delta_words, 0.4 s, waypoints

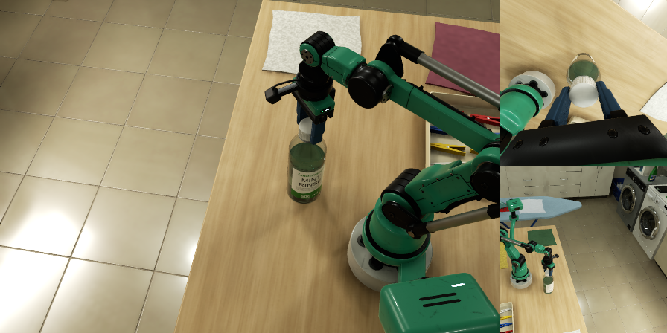R 86 739 616, 0 100 1, -45 -1 90, 36. Camera 1756, -2 81 59, 100 2 0

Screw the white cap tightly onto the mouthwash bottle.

R right 0 tipaway 0 close 10
